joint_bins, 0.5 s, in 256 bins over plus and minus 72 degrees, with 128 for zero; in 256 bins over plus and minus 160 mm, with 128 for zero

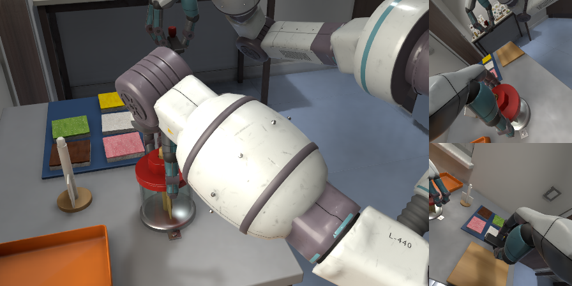R joints 20 71 63 130 75 -111 37, 456 -561 228, 0 -1 -100, 93 -38 0, 21, tips 22 36 153, 30 78 154, 6 78 154. L joints 118 4 -67 82 99 -79 -33, 658 -286 117, 0 -1 -100, 34 94 0, 113, tips 22 9 153, 30 -123 155, 6 -125 154. Torso joints 287. Base. Camera 966 285 599, -49 -67 -56, -80 60 0

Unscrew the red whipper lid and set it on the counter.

128 128 128 128 128 128 128 14 128 128 128 128 128 128 128 128 128 128 128 128 128 128 128 128 221 127 129 128 128 128 128 128 134 128 128 128 128 128
